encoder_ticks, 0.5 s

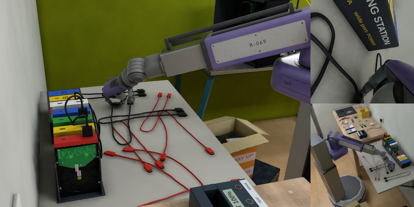R joints 52 69 118 -42 -33 10, 406 -583 13, -39 -38 -84, 71 -71 -2, 4, tips 14 31 121, 16 65 122, 7 35 84, -8 31 75, -17 31 67. Torso joints 705. Base. Camera 992 511 604, -52 -74 -43, -82 57 2
2636,2835,118,1576,1672,2160,4,14,31,121,16,65,122,7,35,84,-8,31,75,-17,31,67,705,0,0,2048

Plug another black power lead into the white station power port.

2636,2844,114,1587,1664,2148,0,16,41,118,17,53,119,7,32,76,-8,28,68,-16,30,60,705,0,0,2048
